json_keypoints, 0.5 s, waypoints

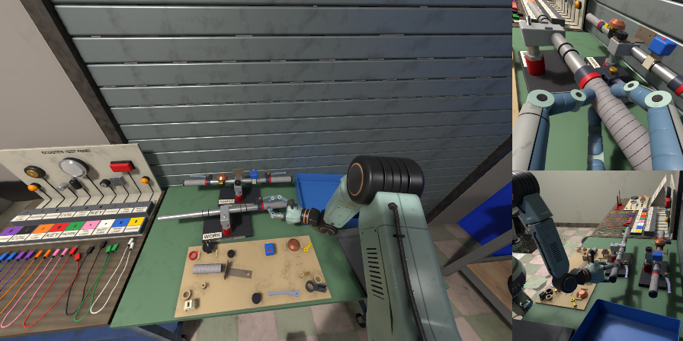R 544 130 118, 48 85 -22, 80 -53 -27, 22, tips 0 -11 140, 19 15 145, -20 7 144. Base. Camera 57 205 740, 77 -2 -64, -3 -100 0
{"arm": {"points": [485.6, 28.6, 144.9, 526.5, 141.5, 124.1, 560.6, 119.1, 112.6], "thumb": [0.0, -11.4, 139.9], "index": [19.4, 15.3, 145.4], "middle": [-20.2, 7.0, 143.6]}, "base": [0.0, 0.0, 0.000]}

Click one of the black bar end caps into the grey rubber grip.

{"arm": {"points": [498.5, 33.7, 166.0, 535.3, 141.9, 126.6, 554.7, 126.8, 113.2], "thumb": [0.0, 0.9, 133.1], "index": [-12.5, -6.0, 122.3], "middle": [12.7, -5.9, 122.1]}, "base": [0.0, -0.2, -0.001]}
